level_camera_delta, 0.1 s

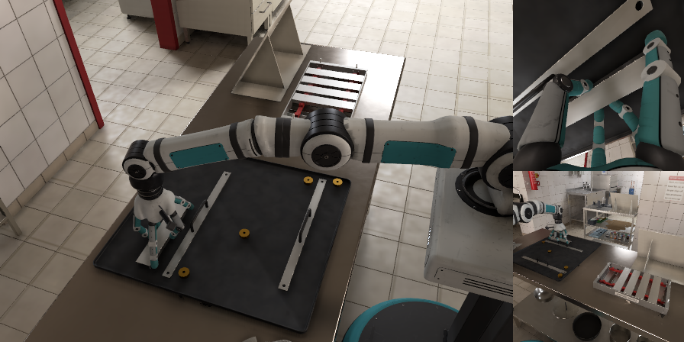R -280 913 737, 0 100 0, -94 0 35, 39, tips 0 -28 146, 98 -32 141, 15 23 146, -15 23 146, -98 -32 141. Base. Camera 933, -3 69 72, 100 4 0

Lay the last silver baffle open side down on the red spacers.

R500486500500500500485t500513494i498501501m498490496r503489496l504502502 B500500500
